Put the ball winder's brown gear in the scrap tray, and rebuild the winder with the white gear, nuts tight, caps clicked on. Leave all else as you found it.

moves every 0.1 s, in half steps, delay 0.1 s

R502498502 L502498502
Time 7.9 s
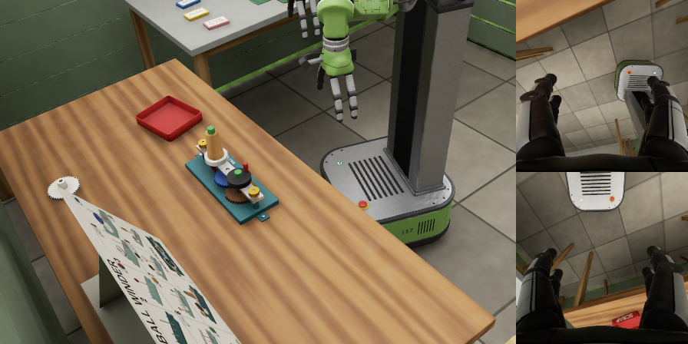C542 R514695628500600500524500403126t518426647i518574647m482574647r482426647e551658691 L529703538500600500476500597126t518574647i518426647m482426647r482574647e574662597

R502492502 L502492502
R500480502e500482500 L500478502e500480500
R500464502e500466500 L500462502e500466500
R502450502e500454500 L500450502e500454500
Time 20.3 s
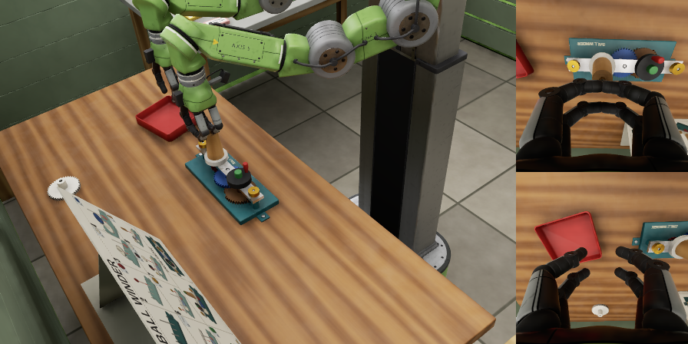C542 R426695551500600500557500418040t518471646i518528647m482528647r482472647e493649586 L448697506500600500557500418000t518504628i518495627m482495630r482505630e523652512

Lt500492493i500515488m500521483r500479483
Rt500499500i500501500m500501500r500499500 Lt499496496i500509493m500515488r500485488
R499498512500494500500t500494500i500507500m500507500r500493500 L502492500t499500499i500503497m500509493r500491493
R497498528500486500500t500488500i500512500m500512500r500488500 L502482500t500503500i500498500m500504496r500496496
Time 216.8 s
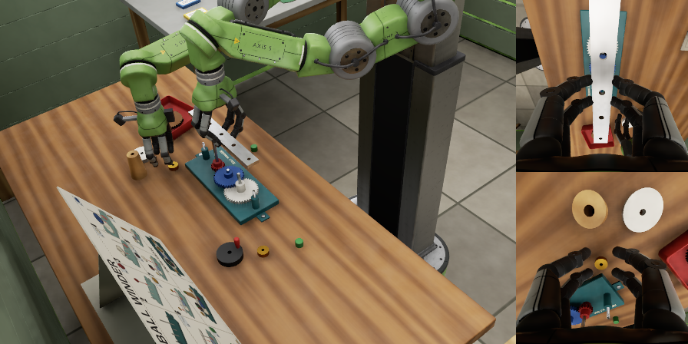C542 R417720517500600500494500600030t518477647i518523646m482523646r482477646e477646566 L460692498500600500418500443023t518520646i518480646m482480646r482520646e533651509

R504498500 L504498500
L504498498
R504498500
hold
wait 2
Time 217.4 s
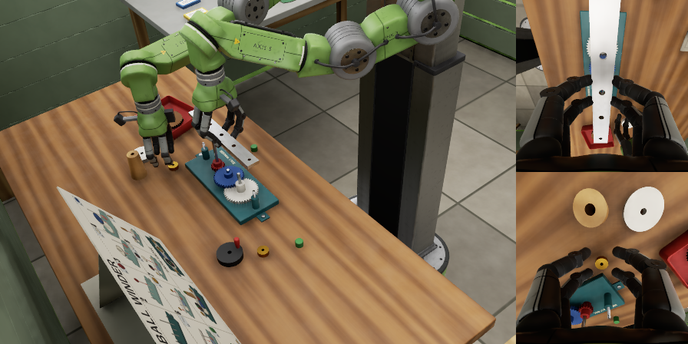C542 R417720517500600500494500600030t518477647i518523646m482523646r482477646e477646566 L460692498500600500418500443023t518520646i518480646m482480646r482520646e533652509

L502500502
L502502502
L502506502
L502512500
L504512500
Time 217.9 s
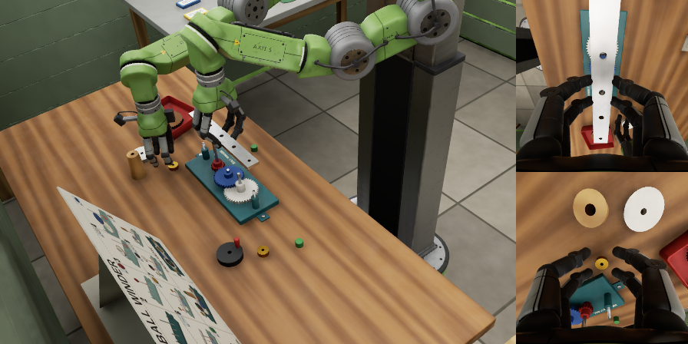C542 R417720517500600500494500600030t518477647i518523646m482523646r482477646e477646566 L460694498500600500418500443023t518520646i518480646m482480646r482520646e533652509

L502508500
hold
L502500502
hold
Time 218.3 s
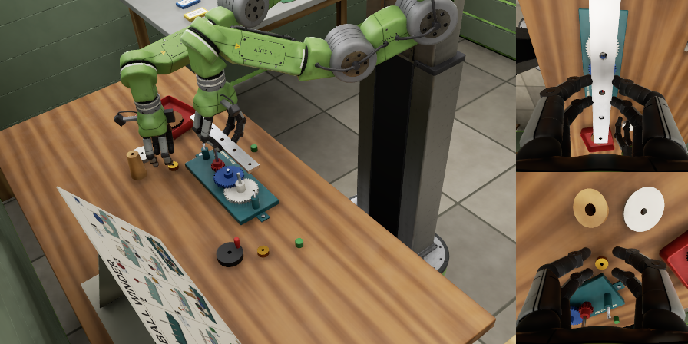C542 R417720517500600500494500600030t518477647i518523646m482523646r482477646e477646566 L460696498500600500418500443023t518520646i518480646m482480646r482520646e534653509

hold
Re498508498 L502510500
L502526500
L504550500
L502564500
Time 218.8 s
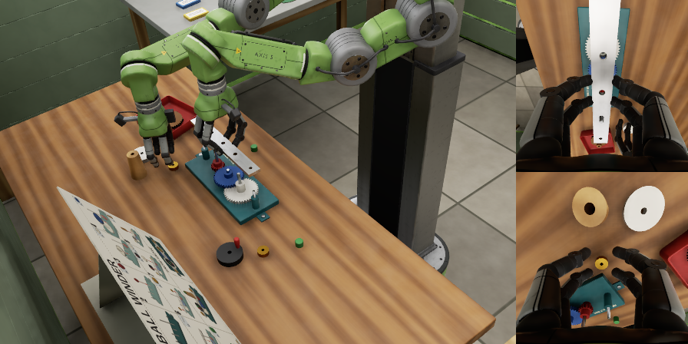C542 R417720517500600500494500600030t518477647i518523646m482523646r482477646e477648566 L460701498500600500418500443023t518520646i518480646m482480646r482520646e534657509

L502566500
L502552500
L502538502
L504530502
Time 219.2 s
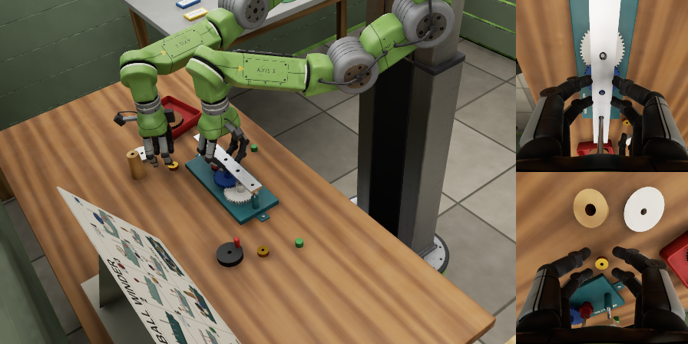C542 R417720517500600500494500600030t518477647i518523646m482523646r482477646e477648566 L460712498500600500418500443023t518520646i518480646m482480646r482520646e535661509

L504526502
L504526500
L502520500
L502512502
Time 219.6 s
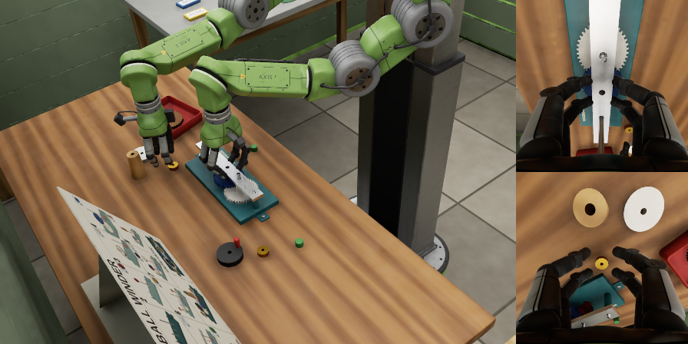C542 R417720517500600500494500600030t518477647i518523646m482523646r482477646e477648566 L460718498500600500418500443023t518520646i518480646m482480646r482520646e536663509

L502504502
Lt500480491i500528487m500528487r500470485
Lt500493498i500510497m500510497r500489497
Lt500501500i500499500m500500501r500500501
L502502500t500501500m500499500r500501500
Lt500502500i500499500m500499500r500501500
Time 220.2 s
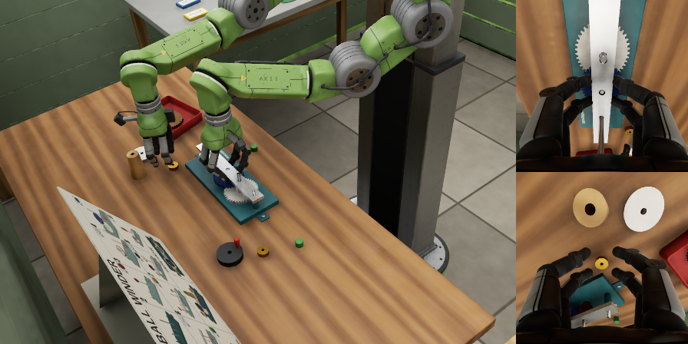C542 R417720517500600500494500600030t518477647i518523646m482523646r482477646e477647566 L460719498500600500418500443027t518521646i518479646m482479646r482521647e536664509

Lt500502500i500499500m500498499r500502499
Lt500505500i500495500m500495500r500505500
Lt500505500i500494500m500494500r500506500
hold
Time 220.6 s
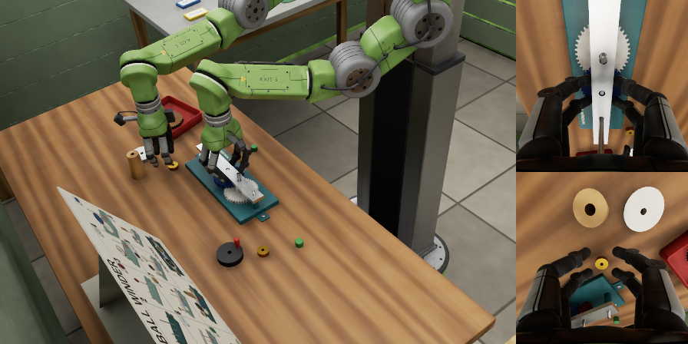C542 R417720517500600500494500600030t518477647i518523646m482523646r482477646e477648566 L460719498500600500418500443031t518524646i518477646m482477646r482524646e536664509

L502494502i500498500m500498500r500502500
L502474502
L502452502
L502434500
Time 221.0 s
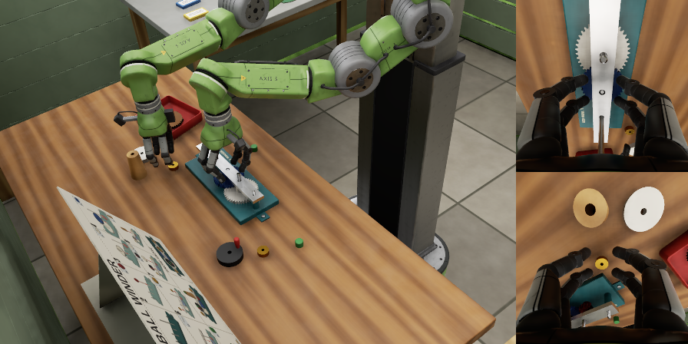C542 R417720517500600500494500600030t518477647i518523646m482523646r482477646e477647566 L460716498500600500418500443040t518528646i518472646m482472646r482528646e536662509

L504430500500498498500t500498500i500502500m500502500r500498500
L503450494500486498500t500496500i500504500m500504500r500495500
L507478487500468500500t500496500
L509496473500440500500t500498500r500497500
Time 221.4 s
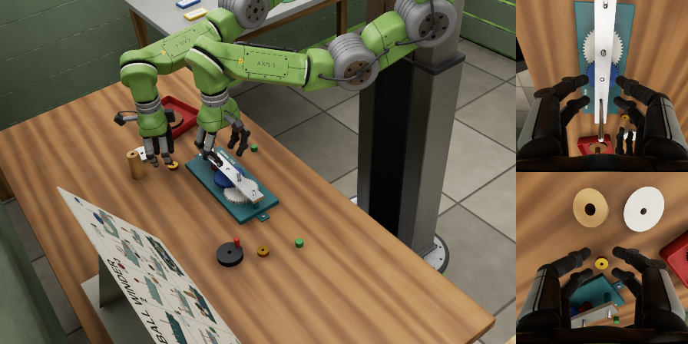C542 R417720517500600500494500600030t518477647i518523646m482523646r482477646e477647566 L460705497500600500421500438035t518525646i518475646m482475646r482525646e535658509

L512498461500416500500t500494499i500509498m500509498r500491498
L515500454500402500500t500499500i500501500m500501500r500498500
L517500452500396500500t500494499i500508498m500508498r500491498
L517498448500394500500t500502501i500497501m500497501r500504501e502492482
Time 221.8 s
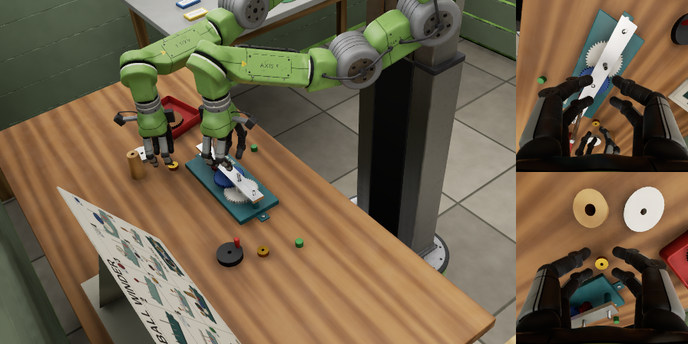C542 R417720517500600500494500600030t518477647i518523646m482523646r482477646e477647566 L462705490500600500461500408025t518521646i518480645m482480645r482519646e536656507

L517498446500392500500
L517498446500392500500
L519500446500394500500m500498501
L520498444500394500500
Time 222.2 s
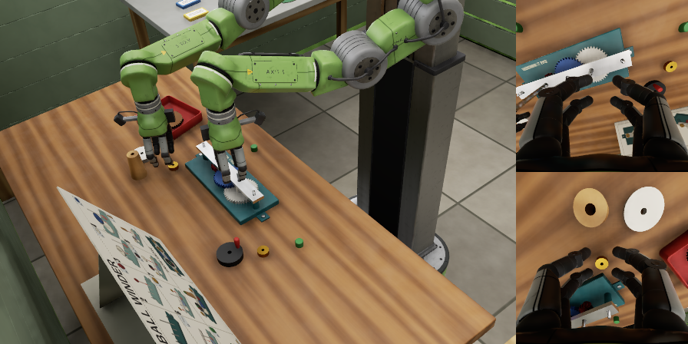C542 R417720517500600500494500600030t518477647i518523646m482523646r482477646e477648566 L465705478500600500544500410029t518523647i518478646m482478646r482522646e538653503

L522498443500394500500
L524498443500392500500
L525498445498392500500
L527498447498392500500
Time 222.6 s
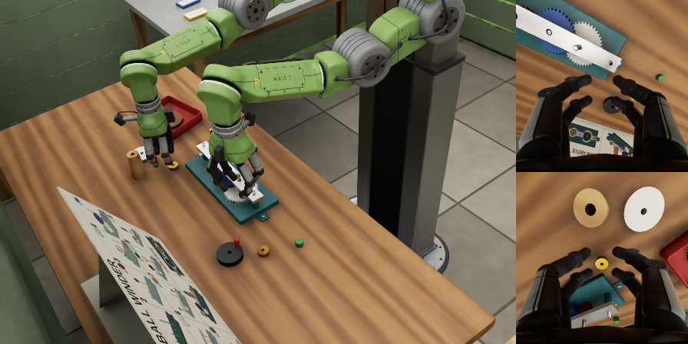C542 R417720517500600500494500600030t518477647i518523646m482523646r482477646e477648566 L469705468500600501590500456029t518523647i518477646m482477647r482523646e539651500

L529498447500394500500e504490481
L531498449500394500500e506494481
L533498452500394500500
L532500457500394500500
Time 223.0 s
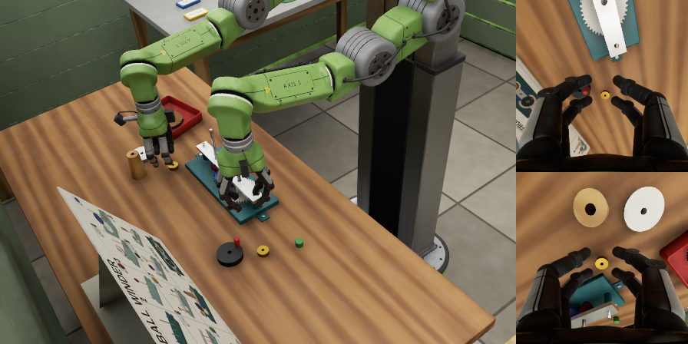C542 R417720517500600500494500600030t518477647i518523646m482523646r482477646e477647566 L475705455500600500592500539030t518523647i518477646m482477647r482523646e541648496

L532500459500394500500
L530498461498392498500
L528498463498394498500
L523504469500408500500
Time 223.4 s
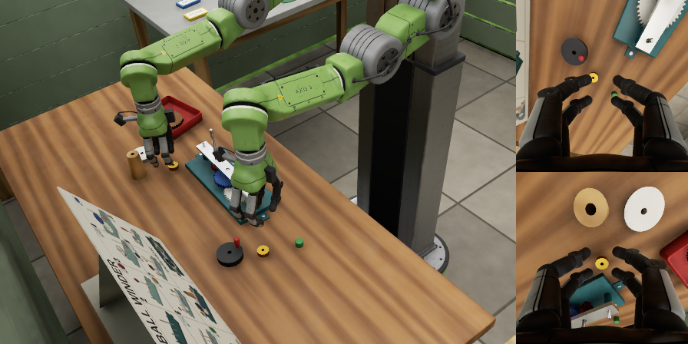C542 R417720517500600500494500600030t518477647i518523646m482523646r482477646e477647566 L481705446500600500540500592030t518523647i518477646m482477647r482523646e543644493

L518516478500426500500
L513546489498454500500
L506572495498480500500
L504570500
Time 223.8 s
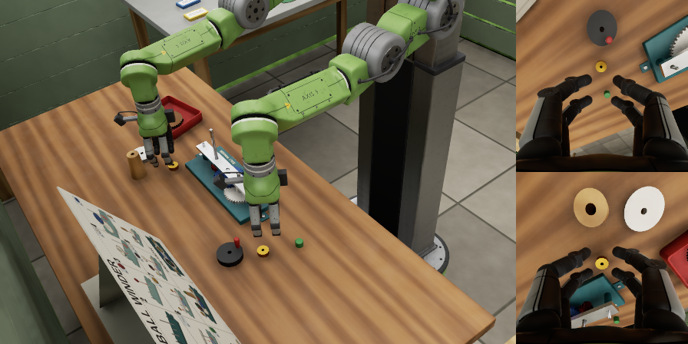C542 R417720517500600500494500600030t518477647i518523646m482523646r482477646e477647566 L484711442500600500495500600030t518523647i518477646m482477647r482523646e543646492

L502548502
L502524502498500500500
R502498502
hold
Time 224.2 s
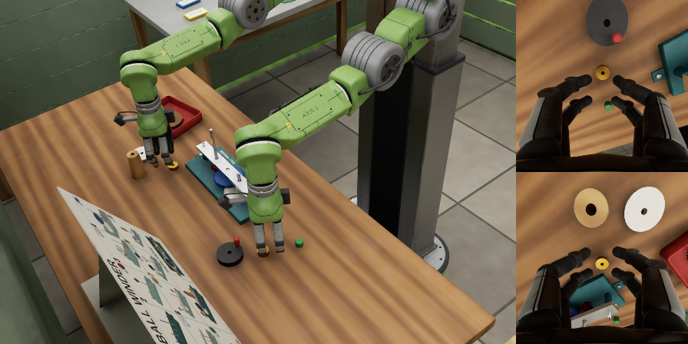C542 R417720517500600500494500600030t518477647i518523646m482523646r482477646e477647566 L484720442501600500494500600030t518523647i518477646m482477647r482523646e543649492

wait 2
L500498502
hold
L500498502
hold
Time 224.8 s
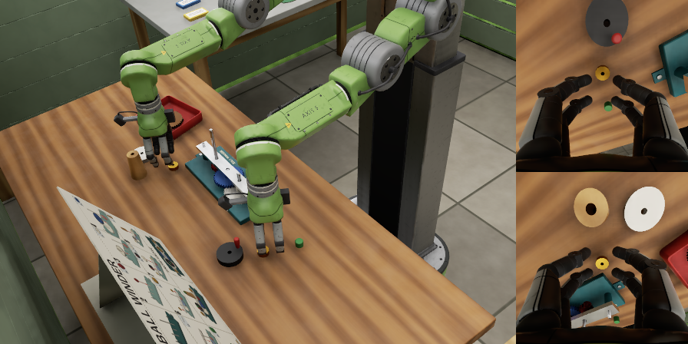C542 R417720517500600500494500600030t518477647i518523646m482523646r482477646e477647566 L484720442500600500494500600030t518523647i518477646m482477647r482523646e543649492

hold
R502504502 L502504504
R504510502 L502510504
R504522500 L502522502
R502532500 L500532502
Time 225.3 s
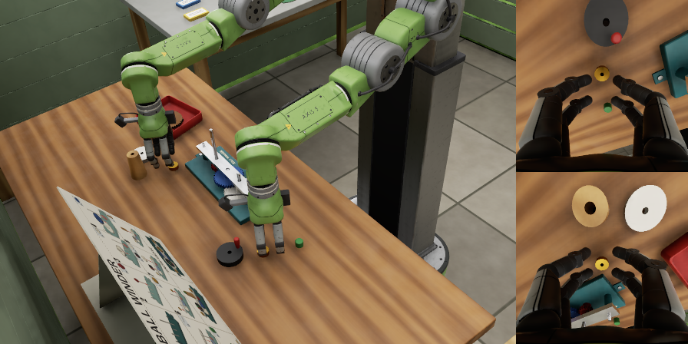C542 R418722517500600500494500600030t518477647i518523646m482523646r482477646e477648566 L484722442500600500494500600030t518523647i518477646m482477647r482523646e543649492

R502532502 L500534502
R500524502 L500524502
R500512502 L502510502
Rt500503500i500498500m500498500r500502500 Lt500497500i500502500m500503500r500498500
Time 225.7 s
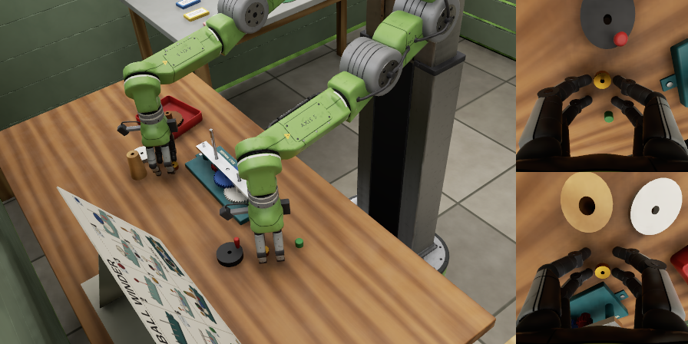C542 R418728517500600500494500600030t518477647i518523646m482523646r482477646e476650565 L484728442501600500494500600030t518523647i518477646m482477647r482523646e542651491

Rt500505500i500496500m500496500r500504500 L502498502t500494500i500504500m500505500r500495500
Ri500496500 Lm500505500
Rt500505500i500495500m500496500r500504500 Lt500494500i500504500m500505500r500495500
Rt500504500i500496500m500496500r500504500 Lt500499500i500499500m500505500r500495500
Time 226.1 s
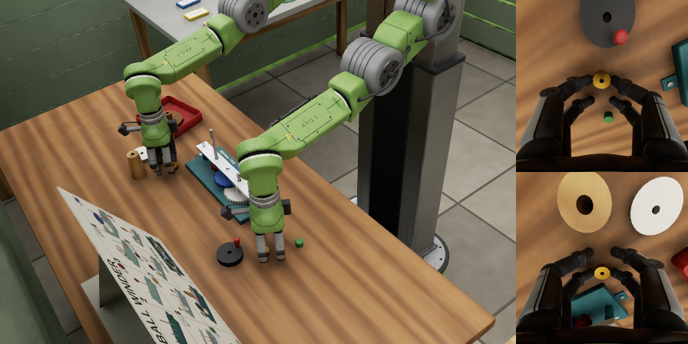C542 R418728517500600500494500600021t518482646i518519646m482519646r482481646e476650565 L484728442500600500494500600022t518518647i518480647m482482647r482518646e542651492

Ri500496500m500499500r500499500 Lt500496499i500504499m500504499r500497499
R502496502t500501499i500498499m500497499r500503499 L502496502t500492496i500512496m500510496r500491496
R502482502t500505498i500492497m500491497r500509497 L502482502t500487494i500520493m500516493r500485493
R502462502t500509496i500486494m500484494r500517494 L500462502t500486494i500521492m500515493r500485493e502496500
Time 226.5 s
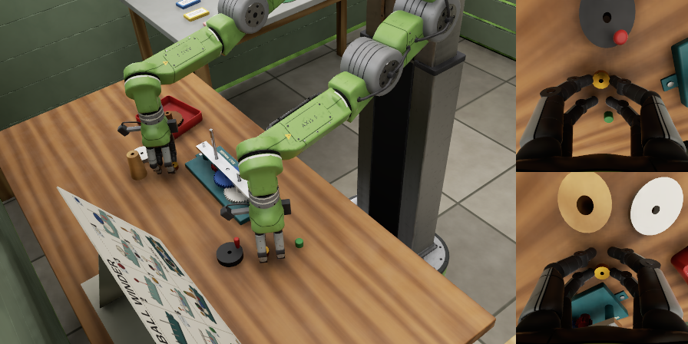C542 R418728517500600500494500600014t518485646i518516646m482519646r482481646e476650565 L484728442500600500494500600020t518516646i518480646m482489645r482512644e542651492

R502428502t500511495i500484493m500481492r500520492 L500428502t500486495i500521492m500511495r500489496
R502404502i500489495 L500406504500498500500
R502406502t500504498 L500408520500486500500
R504426502502498498500t500498501i500503502m500491497r500509497 L498430542502470500500
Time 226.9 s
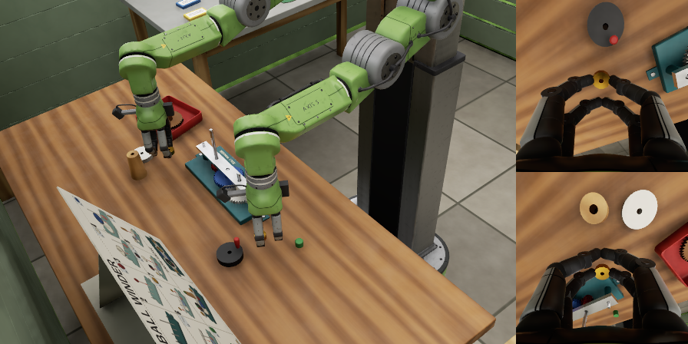C542 R418711517499600499494501600000t518493643i518505642m482517646r482483646e478645567 L484711443500600499491501600019t518516647i518481646m482495642r482506642e544646493

R512456501502486498500t500493503i500509504m500497500r500503499 L490460581502444500500e514490535
R526482501500470500500m500497499 L483484612502420500500e519514546
R553498503500442500500t500498501i500503501m500494498r500507498 L481498629502406498500e519524548
R573498505500418500500t500506497i500492496m500486494r500515494e523502510 L481500627502408498500e514518541
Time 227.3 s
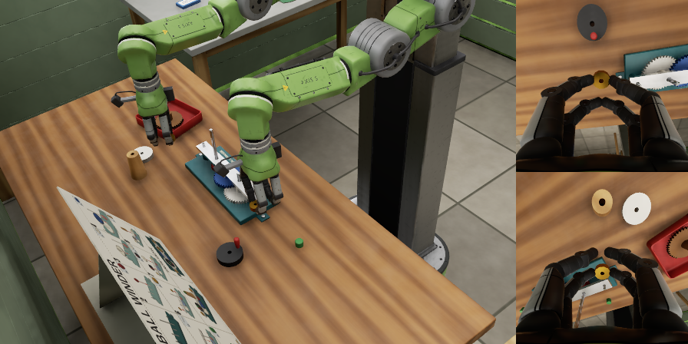C542 R423706517500600500473500596010t518487645i518512645m482518646r482482646e482643568 L481706463500600500444500583019t518516647i518481646m482494642r482506642e548647502

R585496503500404500500t500510495i500486493m500481492r500519492 L484504600502426500500
R585500505500408500500t500508496i500489494 L491510567502450500500
R569508503500430500500i500494498 L495512533502474500500
R542516502500456498500t500498501i500503502m500491497r500509497 L499512510
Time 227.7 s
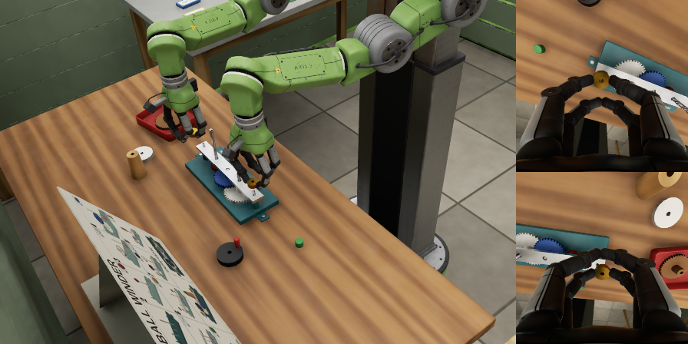C542 R439706517499600500423500563000t518493642i518505641m482518646r482483646e493644574 L479707478500600500417500556019t518516647i518481646m482494642r482506642e550648507

R518518500500478498500t500494503i500509504m500497499r500503499 L500514500
R506514501 L500512500
R502512502t500498501i500503501m500494498r500507498 L500514502
R502512502t500505498i500493497m500486495r500514495 L502516502
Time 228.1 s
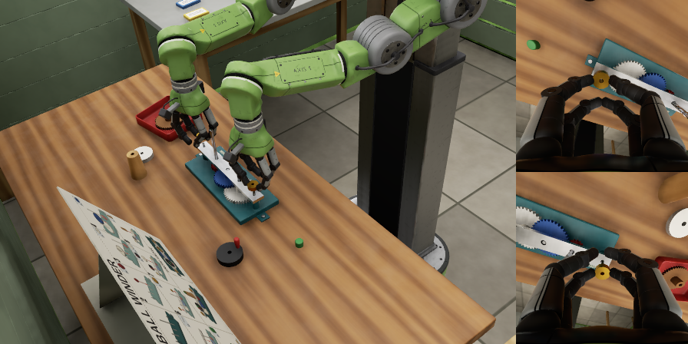C542 R441709517500600500417500555009t518488645i518512645m482518646r482482646e494645574 L478710478500600500417500555019t518516647i518481646m482494642r482506642e550649507

R502512502t500509496i500487494m500481493r500519493 L504514502
R502514502 L502510502
R502514502r500518493
R500510502t500498501i500503501m500491497r500509497
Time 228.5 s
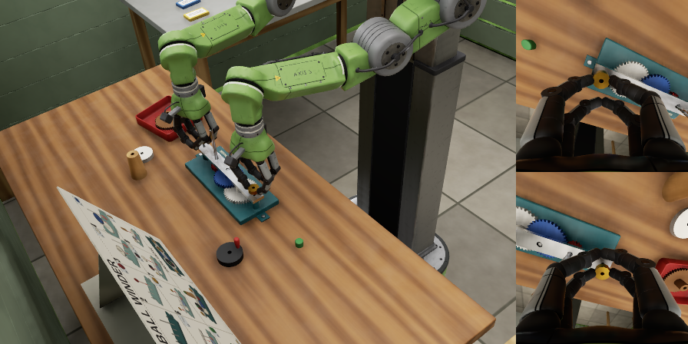C542 R441712517500600500417500556000t518493643i518505642m482518646r482483646e494646574 L478713478500600500417500555019t518516647i518481646m482494642r482506642e550650507

Rt500494502i500509503m500497499r500503499
Rt500494502
Rt500498501i500503502m500493498r500507498
Rt500505498i500493497m500486495r500514495
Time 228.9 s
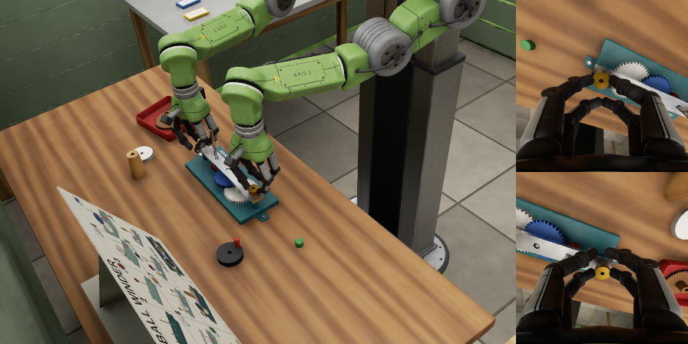C542 R441713517500600499417500556009t518487645i518512644m482519646r482482646e494646574 L478713478500600500417500555019t518516647i518481646m482494642r482506642e550650507

Rt500509496i500486494m500481492r500519492
Rm500481493
R502500500t500505498m500480492r500520492 Lt500485494i500522491r500491496
R502502500t500499501i500502501m500489496r500511496 L502502500m500510495
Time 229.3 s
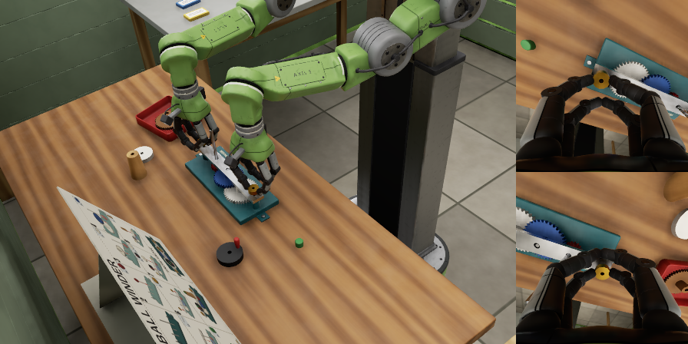C542 R441713517500600499417500556000t518493643i518505641m482517646r482483646e494646574 L478713478500600500417500555019t518516647i518481646m482494642r482506642e550650507

R502506502t500494503i500509504m500497500r500503500 L502506500
R500504502500506500500r500503499 L504504502500506500500
R498502504500516500500t500498501i500503502m500493498r500507498 L504502500500518500500t500484493
R497502506500550500500t500506497i500491496m500484494r500516494 L508502495500552500500
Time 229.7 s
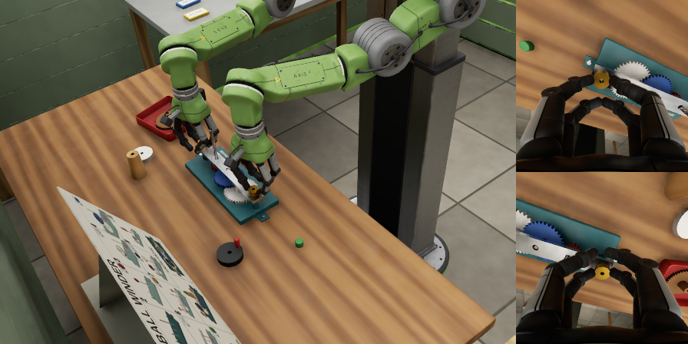C542 R441714518500600500420501560009t518488645i518512645m482518646r482482646e493647574 L478714478500600500420500560018t518516647i518482646m482495642r482506642e550650507

R493500511500586500500t500512494i500484492m500478490r500523490 L511500491500586500500
R493500515502610500500 L511500485500610500500
R494500519502620500500t500506497i500491496r500521491 L508500483500620500500
R498500520500624500500t500499501i500500501m500488496r500513496 L504500481500624500500
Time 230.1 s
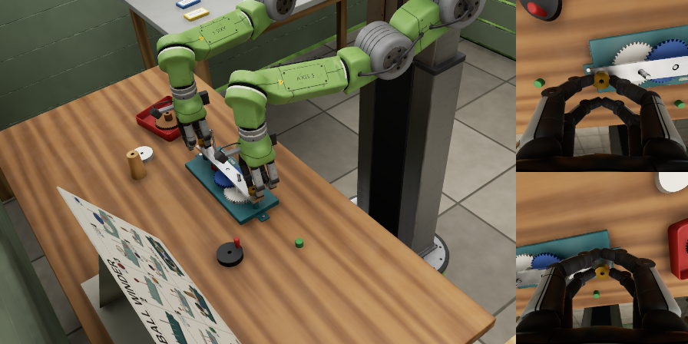C542 R439714520500600500477500597000t518493642i518505641m482517646r482483646e493650575 L480714476500600500477500597018t518516647i518482646m482495642r482506642e551653506

R502500520500624500500t500492503i500510504m500497499r500503499 L500500480500624502500
R508500519502624500500e503510506 L494500483500624502500e489522491
R510500517502624500500t500497501i500505501m500493498r500507498e504500504 L490500483500624500500e485522489
R514500515500626500500t500507497i500491496m500485494r500516494 L486500485498624500500
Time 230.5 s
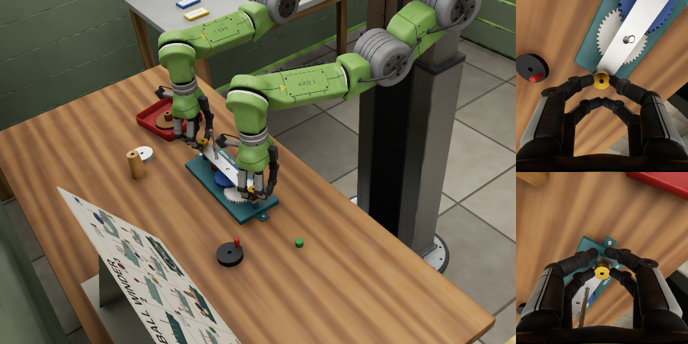C542 R440714524500600500561500580011t518486645i518513645m482518646r482482646e495652578 L480714472500600500561500580018t518516647i518482646m482495642r482506642e549657505

R515500512500624500500t500513495i500483492m500478491r500523491 L485500489498624500500
R519500508500624500500 L481500494500624500500
R521500504502624500500t500506497i500491496m500479491 L480500498500626500500t500483493i500522491m500511495r500490495
R520500502502624498500t500499500i500501500m500488495r500513495 L480500502500624500500
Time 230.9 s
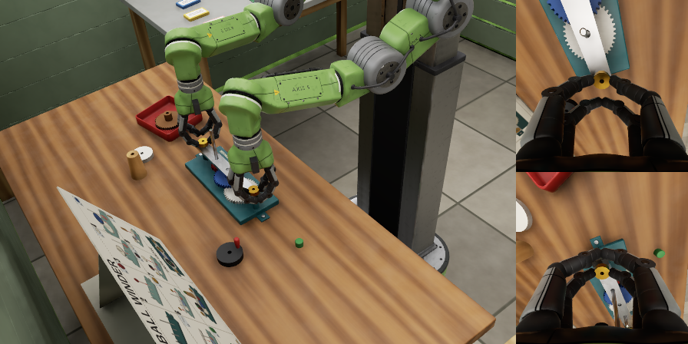C542 R444714525499600500600501504000t518493643i518505641m482517646r482483646e498656580 L476714470500600500600500504018t518516647i518482646m482495642r482506642e545659503

R520500498500624498500t500492503i500510504m500498500r500503499 L481500506500624500500
R517500492500626498500 L483500512500624500500
R517500490500624500500t500497501i500504502m500494498r500507498 L486500516500624502500
R513500489500616500500t500506497i500491496m500484494r500517494 L490500517500616502500
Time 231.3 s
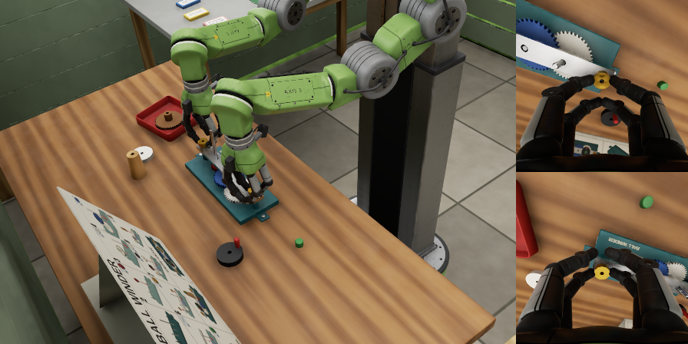C542 R447714524500600500567500425011t518487645i518513645m482518646r482481646e499661580 L473714471500600500567500426018t519516647i518482646m482495643r482506642e542661502

R509500489500602498500t500512494i500483492m500478490r500523490 L492500517500602500500
R505500493500568498500m500479491 L495500513500568500500
R504500498500532500500t500506498i500491496r500521491e498502496 L499500508500532500500t500488495i500516494m500507497r500493497e498512500
Rt501500500i500499499m500485494r500515494 Lt500496499i500506499m500503499r500498499
